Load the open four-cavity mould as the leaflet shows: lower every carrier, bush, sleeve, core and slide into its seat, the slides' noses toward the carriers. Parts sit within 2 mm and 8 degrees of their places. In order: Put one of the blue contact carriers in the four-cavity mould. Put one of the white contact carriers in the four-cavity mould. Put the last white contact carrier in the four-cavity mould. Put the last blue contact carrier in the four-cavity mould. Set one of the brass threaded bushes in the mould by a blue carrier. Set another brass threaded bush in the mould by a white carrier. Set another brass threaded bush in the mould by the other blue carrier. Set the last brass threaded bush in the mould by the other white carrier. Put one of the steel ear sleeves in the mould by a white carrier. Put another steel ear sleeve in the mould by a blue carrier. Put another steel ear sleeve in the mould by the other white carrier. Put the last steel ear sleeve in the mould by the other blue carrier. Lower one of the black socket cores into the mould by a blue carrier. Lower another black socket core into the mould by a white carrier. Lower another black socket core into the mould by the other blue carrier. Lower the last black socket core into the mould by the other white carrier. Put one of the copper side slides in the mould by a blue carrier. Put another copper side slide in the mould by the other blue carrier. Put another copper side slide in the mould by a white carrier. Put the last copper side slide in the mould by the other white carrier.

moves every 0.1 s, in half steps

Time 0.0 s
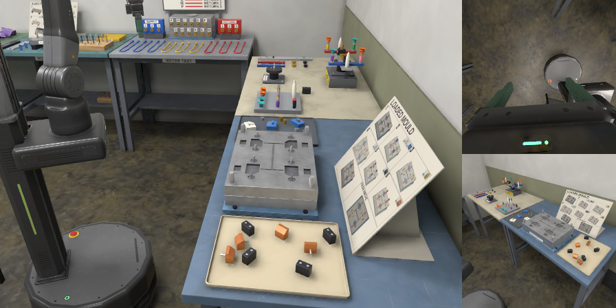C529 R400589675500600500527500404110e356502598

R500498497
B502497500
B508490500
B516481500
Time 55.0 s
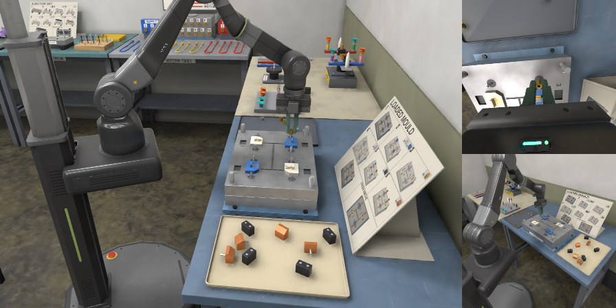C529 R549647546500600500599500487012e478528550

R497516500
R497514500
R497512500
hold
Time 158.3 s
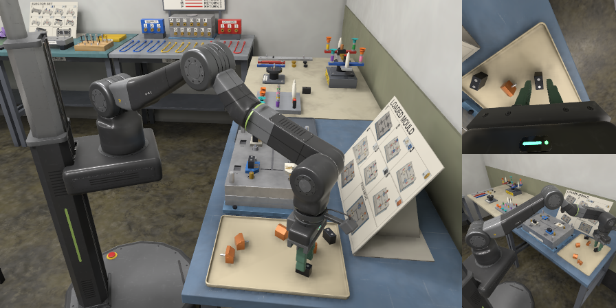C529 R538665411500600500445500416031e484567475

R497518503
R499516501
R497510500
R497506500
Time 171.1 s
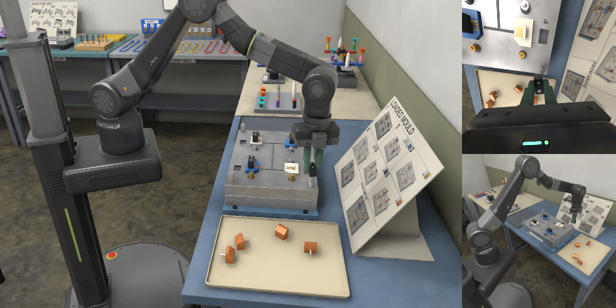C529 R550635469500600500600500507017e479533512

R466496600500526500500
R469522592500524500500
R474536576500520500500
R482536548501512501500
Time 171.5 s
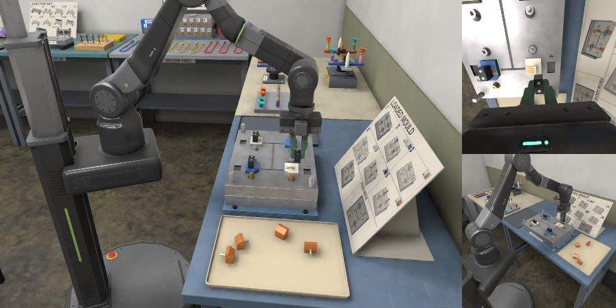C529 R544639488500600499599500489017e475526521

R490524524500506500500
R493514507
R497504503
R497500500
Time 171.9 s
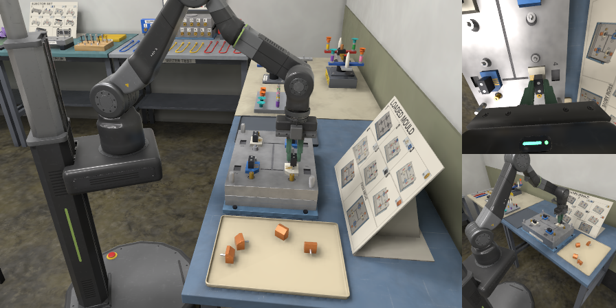C529 R542643491500600500599500487017e476527522

R499500501
hold
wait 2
R497498500
R497500500
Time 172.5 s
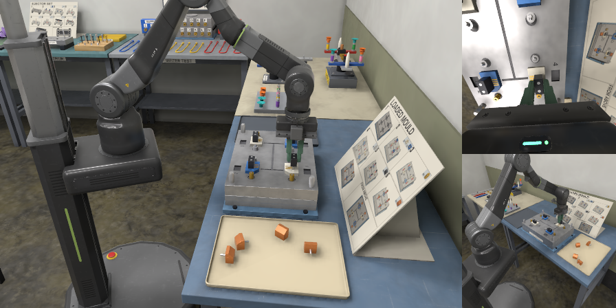C529 R543643491500600500599500487017e476527522

R496504501
R496506501
R499508501
R499510501
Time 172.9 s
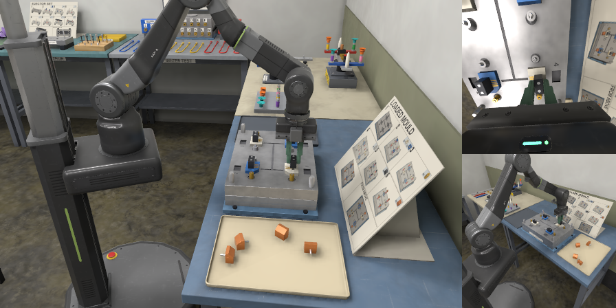C529 R542645491500600500599500487017e477528522

R499512501
R497508500
R497502500
hold
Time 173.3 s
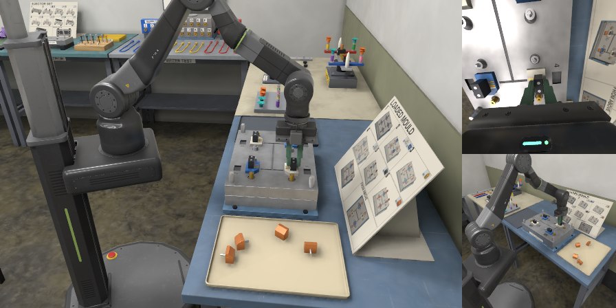C529 R543647491500600500599500487017e478529522

R497502503500500500500
hold
R497502503500500500515
R497502503500500500514
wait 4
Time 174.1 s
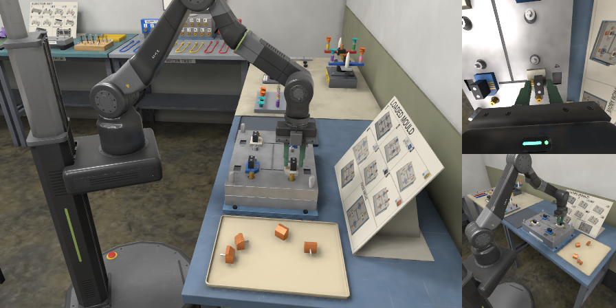C529 R543647491500600500599500487031e478529522

hold
hold
hold
R497486500
R497474500
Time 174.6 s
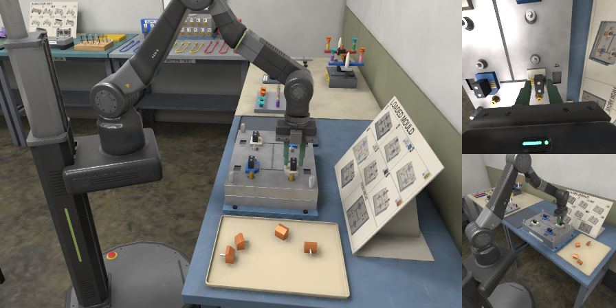C529 R542646491500600500599500487031e478529522

R497464494
R499464484500500500512
R502474459
R504488432
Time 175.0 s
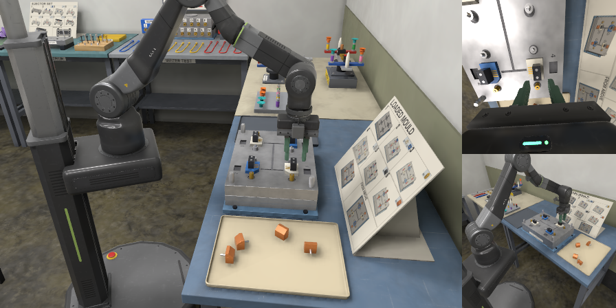C529 R543639485500600500599500487043e475527520

R502498411500498500500
R503500400
R503500397
R503506397
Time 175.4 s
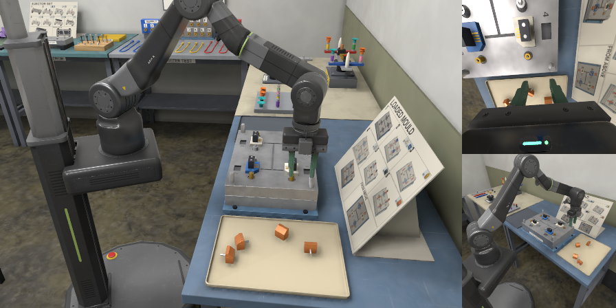C529 R544640463500600500599500488043e478532509

R503520400500498500500
R503536405
R502550411
R502556414
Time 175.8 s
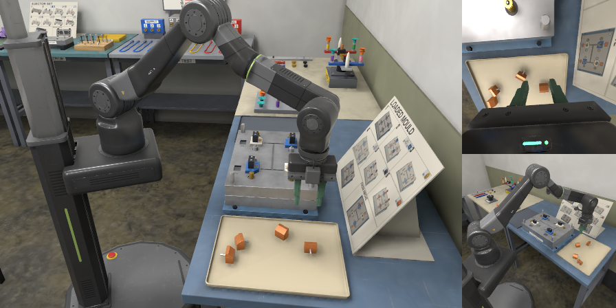C529 R545649442499600501599501489043e482544496

R501560421499498499500
R501560432
R500546458
R499528482
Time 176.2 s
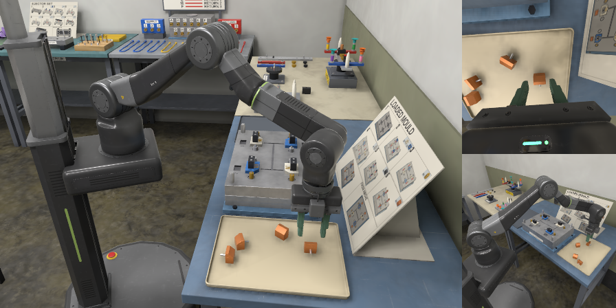C529 R545660430499600501599501490043e486557486

R497512494
R497506500
R499502501
hold
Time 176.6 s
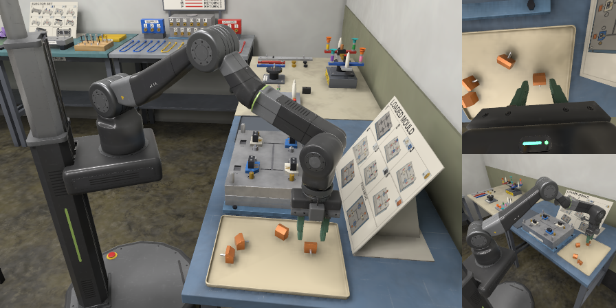C529 R545662429500600500599500490043e487559486

hold
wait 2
R499504501
R499510501500502500500
R499516501
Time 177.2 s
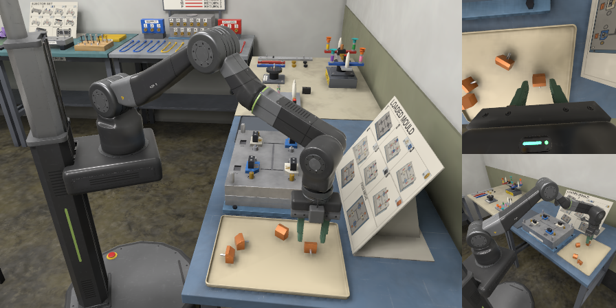C529 R545664429500600500599500489043e487560486

R499520501
R499522501
R497520500
R497512500
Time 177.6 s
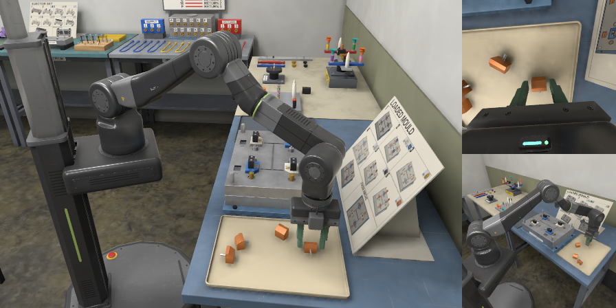C529 R545669429499600500599501489043e488562485

R499506501
hold
hold
R497498500499500499475
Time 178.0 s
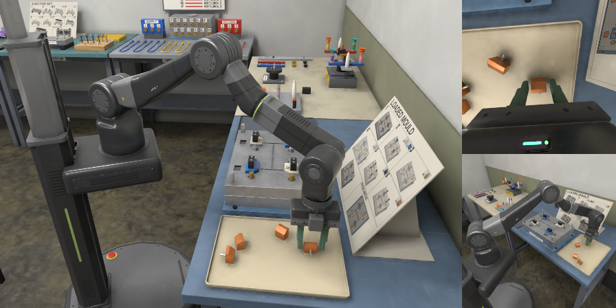C529 R545669429500600500599500489043e488563485

hold
hold
hold
hold
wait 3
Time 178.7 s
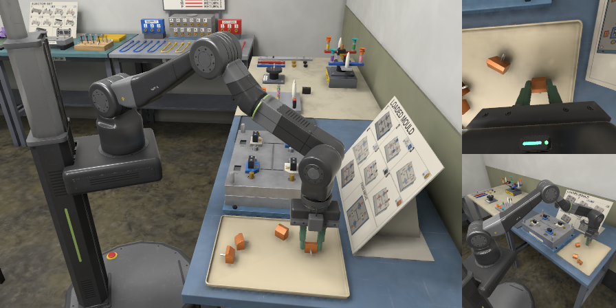C529 R545669429500600500599500489030e488563485

R498482510500504500500
R500464523500510500500
R504442547500518500500
R505428568500528500500
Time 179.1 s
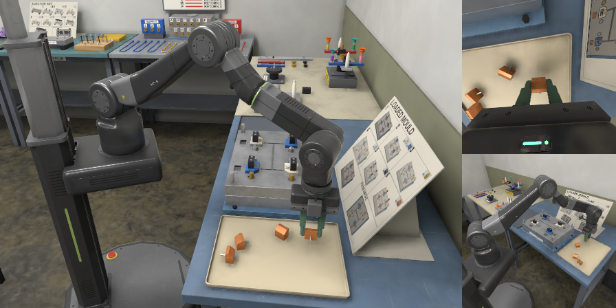C529 R546661436500600500598500478030e487557488

R508420579500534500500
R506422581501536501500
R508424582501536501500
R509426584500536500500
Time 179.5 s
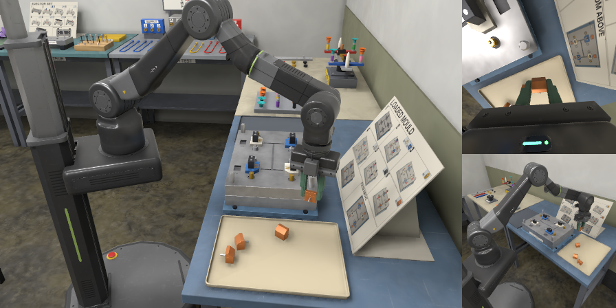C529 R548645453500600500588500453030e483543500

R509432589500538500500
R509442595500542500500
R510460602500544500500
R509476606500546500500
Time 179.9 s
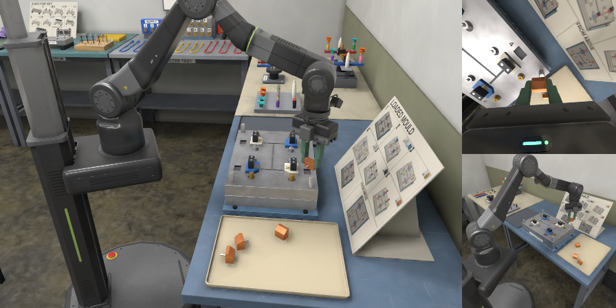C529 R551634475500600499569500428030e479533513

R511488609501548499500
R510494610501548499500
R510498610501548501500
R510498610501550501500
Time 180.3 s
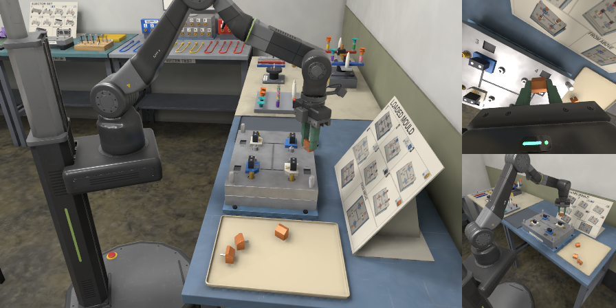C529 R554634498499600500538500408030e479529525

R510498610500550500500
R510500610500548500500
R510512608501546499500
R510526602501544499500
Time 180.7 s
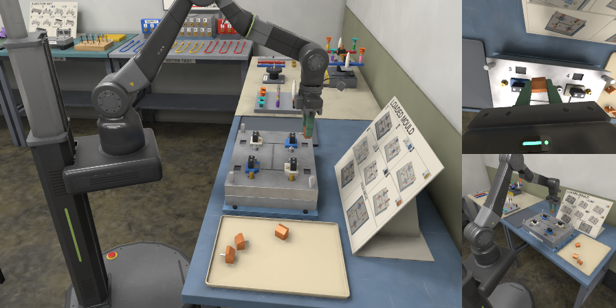C529 R557636522500600500503500400030e479528537

R506540581500536500500
R505548557500526500500
R501544530501514499500
R498532510
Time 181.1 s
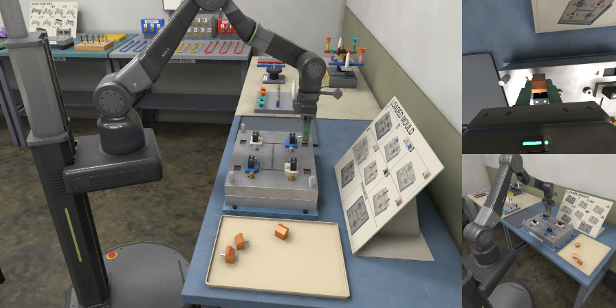C529 R558646532500600500487500401030e483532543

R497518500
R499508499500500500500
hold
R497498500
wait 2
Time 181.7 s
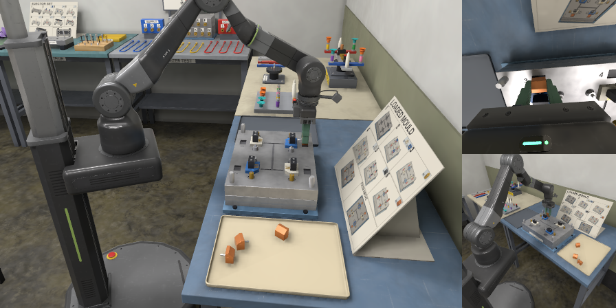C529 R558648532500600500487500401030e484534543

hold
R499498501
R499500501
R497504500
R499506499
R499506499
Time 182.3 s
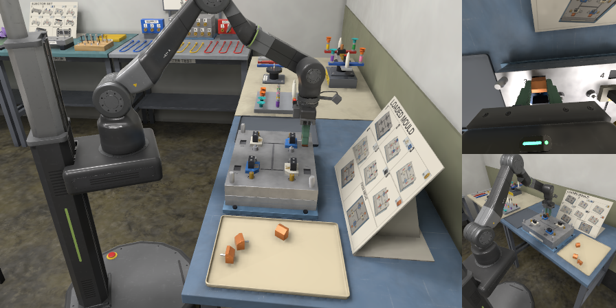C529 R558649532500600500487500401030e485534543

R499506501
R499506501
R497506500
R497502500
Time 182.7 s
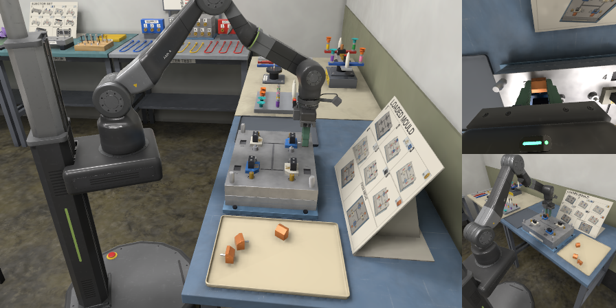C529 R558651532500600500487500401030e486535543

hold
hold
R497500500500500500514
hold
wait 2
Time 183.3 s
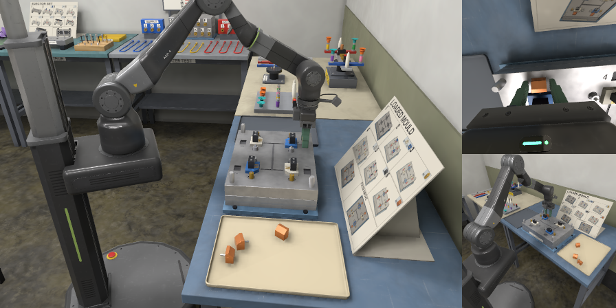C529 R558651532500600500487500401044e486535543

hold
R499498501
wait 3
R497484500
R497470500
R494456494
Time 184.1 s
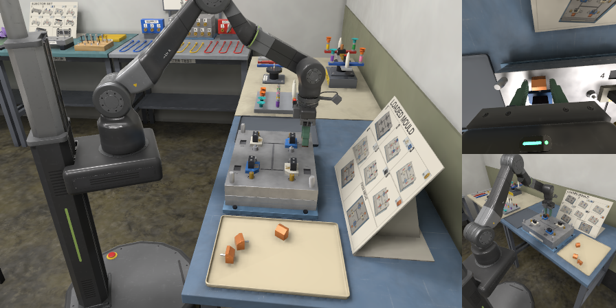C529 R558649532500600500487500401044e484534543

R490452484
R476460462500496500500
R463474439500494500500
R451486422500492500500
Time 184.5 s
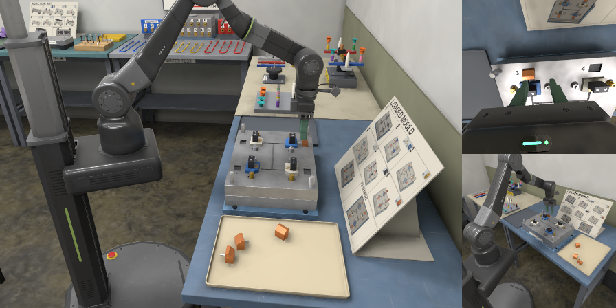C529 R554640524500600500489500401044e479528539

R446494410500490500500
R445498406500492500500
R445498406499492501500
R446498407499490501500
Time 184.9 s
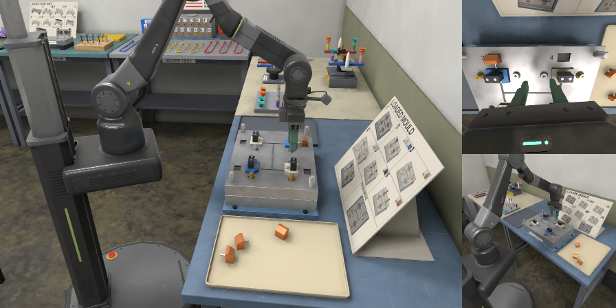C529 R542639504500600500496500400044e473524529

R444498409500490500500
R443498407500492500500
R445498406497492500500
R444502409497490500500
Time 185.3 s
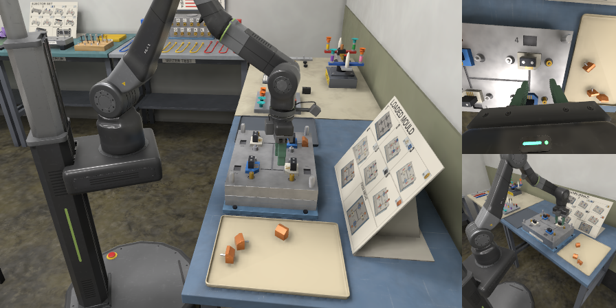C529 R530639484500600500503500400044e468521519

R444508409500490500500
R446518410500492500500
R447530412499492501500
R447538415499492501500
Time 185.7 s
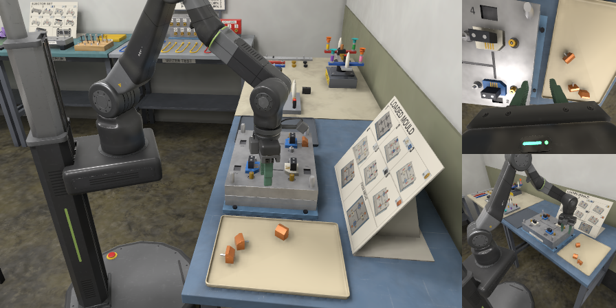C529 R519644464500600500510500401044e466523508

R449542416499492499500
R450546417499492499500
R450546420500492500500
R454544425499492501500
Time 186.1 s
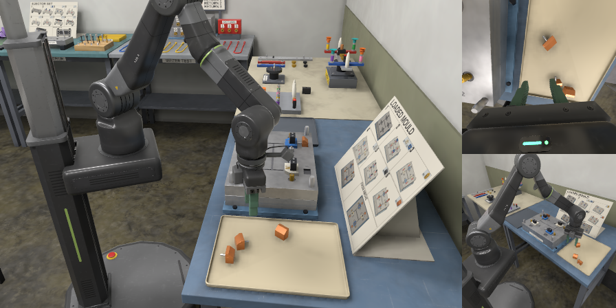C529 R508654445500600501516501401044e466529495

R458540432497494500500
R471530453499496499500
R485518476
R493510493
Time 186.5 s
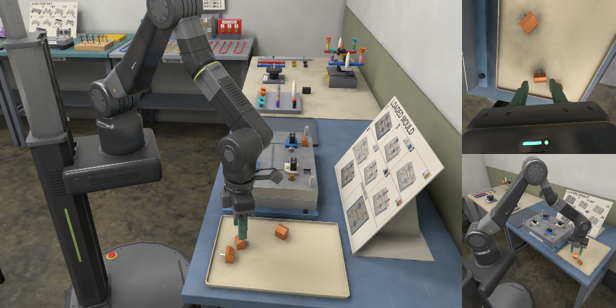C529 R502661434500600500519500402044e466534486

R497506500
hold
R500500500
hold
hold
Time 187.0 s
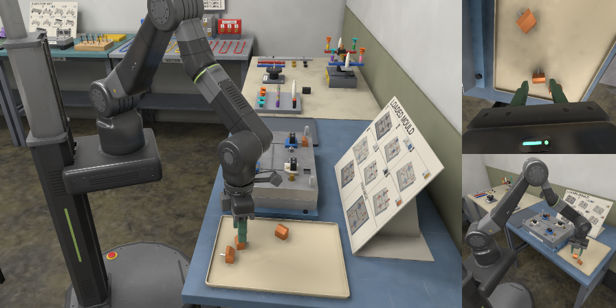C529 R501662434500600500519500402044e466535486

hold
R499504501
R499510501
R497518500
R497522500
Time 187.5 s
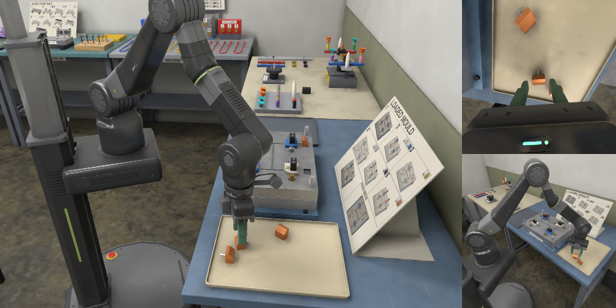C529 R501664434500600500519500402044e467536485

R499522501
R499520501
R499514501
R499508501
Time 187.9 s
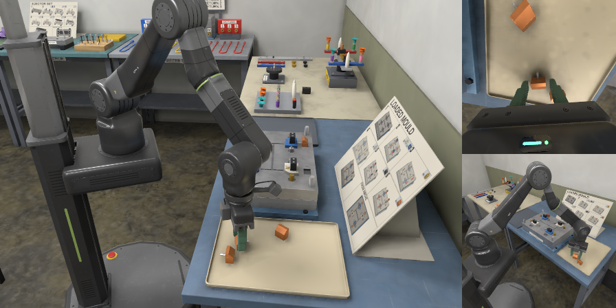C529 R501669434500600500519500402044e469539483

hold
hold
R499498501500502500475
hold
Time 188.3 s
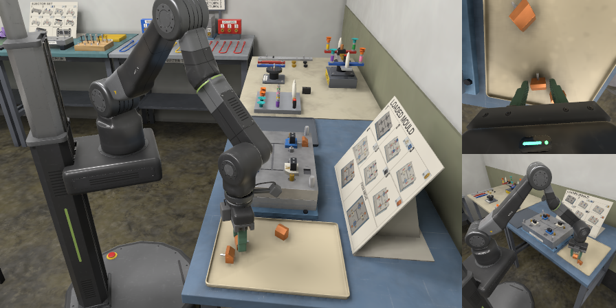C529 R501669434500600500519500402044e469539483

R499498501500500500500
hold
hold
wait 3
R498482510
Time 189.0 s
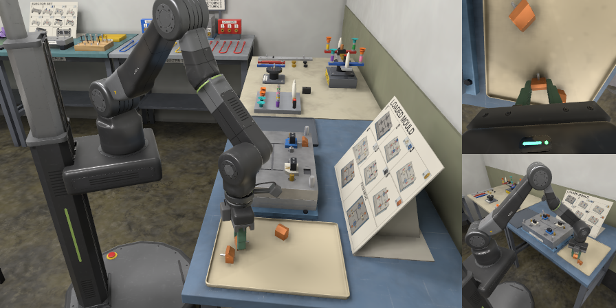C529 R501669434500600500519500402030e469539483

R498466521500502500500
R498444544500506500500
R496430565500510500500
R498422578500512500500
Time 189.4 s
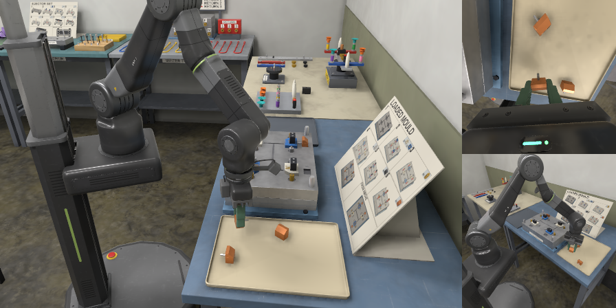C529 R501657445500600500514500401030e465530491

R498424581500512500500
R498426581500512500500
R499426582501512501500
R499428585501512501500
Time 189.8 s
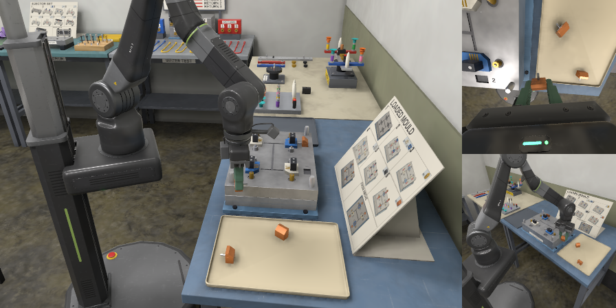C529 R502641462500600500504500400030e457517507

R498436589500512500500
R496454596501514499500
R499476602503514500500
R500508600501514501500
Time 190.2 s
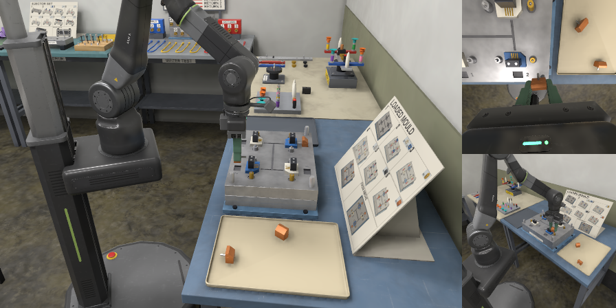C529 R502633483500600500494500400030e448510520

R499536593500514500500
R498554572501510499500
R498556547501506499500
R500544523500504500500
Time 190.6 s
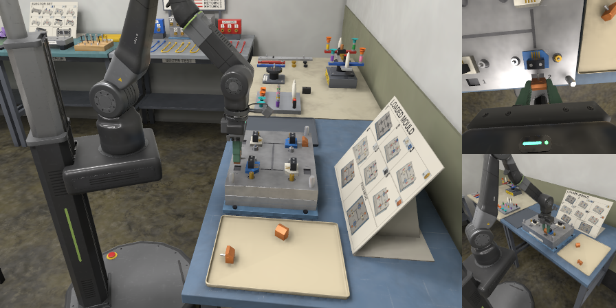C529 R501644497500600500487500401030e453511525

R498528510
R497514503
R497506500
R497502500
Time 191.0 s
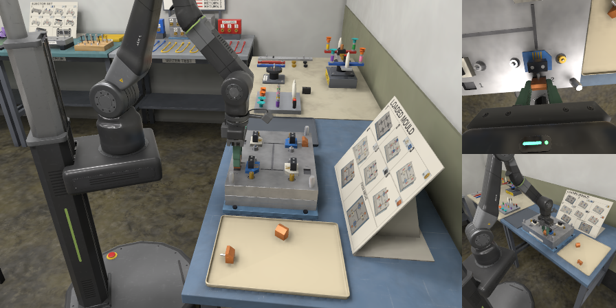C529 R502648497500600500487500401030e457513525

hold
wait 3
R499500499
R499502499
R499504499
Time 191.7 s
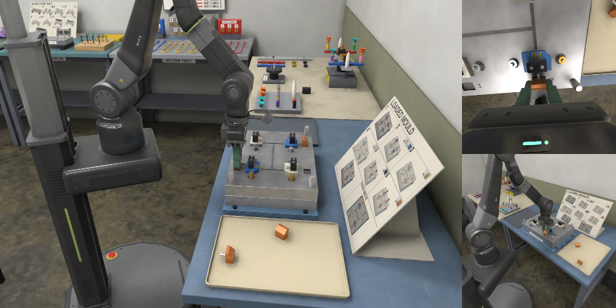C529 R502648497500600500487500401030e457513525

R499506501
R499506501
R499506501
R497506500
